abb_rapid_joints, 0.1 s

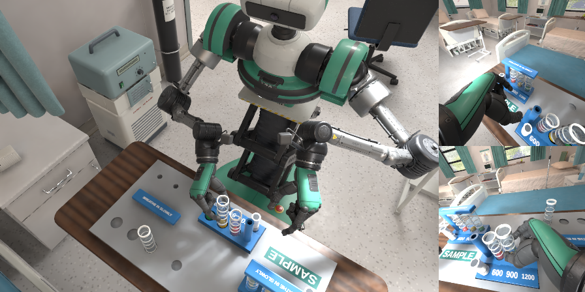R joints 55 17 -49 106 24 -68 88, 563 94 963, 14 71 -69, 98 -19 1, 14, tips 15 25 124, 15 64 125, 6 45 63, -10 43 56, -22 42 51. L joints 62 63 -39 130 40 -94 113, 533 239 1035, 48 -34 -81, -59 -81 0, 36, tips 15 -11 124, 15 -82 126, 7 -43 74, -10 -40 66, -22 -39 60. Torso joints 214. Base. Camera 905 310 1742, -53 -34 -78, -54 84 0
T_ROB_R: MoveAbsJ [55.0,17.3,-49.3,106.1,24.1,-68.4,87.8], vmax, fine, tool0;
T_ROB_R: g_MoveTo 14.5;
T_ROB_R: Set_thumb [15.0,25.1,124.1];
T_ROB_R: Set_index [15.0,64.1,125.3];
T_ROB_R: Set_middle [6.4,45.0,62.9];
T_ROB_R: Set_ring [-10.2,43.2,55.6];
T_ROB_R: Set_little [-21.9,42.0,50.5];
T_ROB_L: MoveAbsJ [61.9,62.9,-39.1,129.9,40.1,-94.2,113.5], vmax, fine, tool0;
T_ROB_L: g_MoveTo 36.2;
T_ROB_L: Set_thumb [14.9,-11.3,124.5];
T_ROB_L: Set_index [15.1,-81.9,125.7];
T_ROB_L: Set_middle [6.6,-43.2,74.3];
T_ROB_L: Set_ring [-9.8,-40.0,66.1];
T_ROB_L: Set_little [-21.6,-39.4,59.5];
Set_torso [214.4];
Set_base [0.0,0.0,0.0];

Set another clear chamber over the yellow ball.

T_ROB_R: MoveAbsJ [54.9,17.4,-49.1,105.9,24.5,-68.3,87.6], vmax, fine, tool0;
T_ROB_R: g_MoveTo 0.0;
T_ROB_R: Set_thumb [17.0,46.2,118.2];
T_ROB_R: Set_index [18.4,44.2,118.3];
T_ROB_R: Set_middle [6.4,45.1,62.9];
T_ROB_R: Set_ring [-10.5,42.6,55.8];
T_ROB_R: Set_little [-21.4,42.0,50.5];
T_ROB_L: g_MoveTo 36.4;
T_ROB_L: Set_thumb [15.5,-11.5,124.5];
T_ROB_L: Set_index [15.1,-81.7,125.7];
T_ROB_L: Set_middle [6.6,-43.2,74.5];
T_ROB_L: Set_ring [-9.9,-40.2,65.5];
T_ROB_L: Set_little [-21.5,-38.9,59.7];
